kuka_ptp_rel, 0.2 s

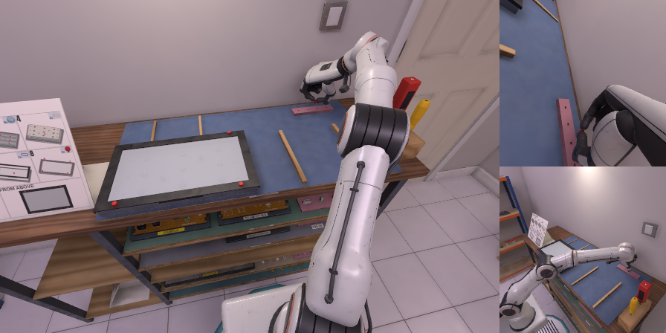R joints 31 42 51 18 72 -113, 796 -301 61, 27 -22 -94, 72 70 4, 0, tips 24 51 155, 26 79 157, 9 63 95, -14 59 85, -30 58 77. Torso joints 320. Base. Head -11 46. Camera 21 139 538, 68 -14 -72, -20 -98 0

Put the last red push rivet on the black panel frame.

PTP_REL {A1 -2.73, A2 -5.74, A3 7.92, A4 1.44, A5 -3.32, A6 0.92}
GRIP(0.3)
